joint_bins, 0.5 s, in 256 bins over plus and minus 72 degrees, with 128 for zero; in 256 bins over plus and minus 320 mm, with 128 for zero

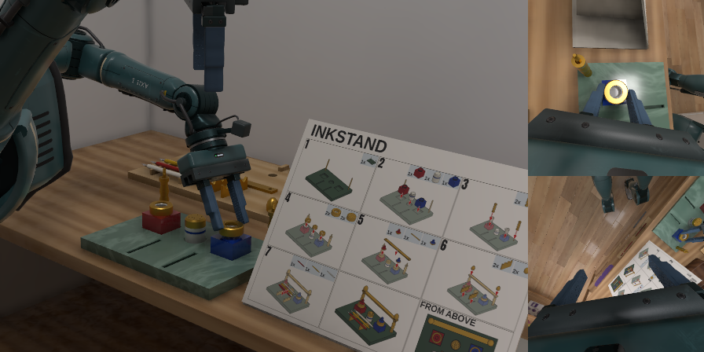R joints 147 33 -106 104 -41 97 -113, 332 -117 401, 0 0 -100, 0 100 0, 110. L joints 69 74 -83 121 -90 52 -21, 411 219 77, 23 -48 -85, -90 -44 1, 40. Torso joints 381. Base. Camera 213 -1132 613, 17 93 -32, 98 -17 3

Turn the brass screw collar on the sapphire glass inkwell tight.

128 128 128 128 128 128 128 255 128 128 128 128 128 128 128 129 128 128 128 128
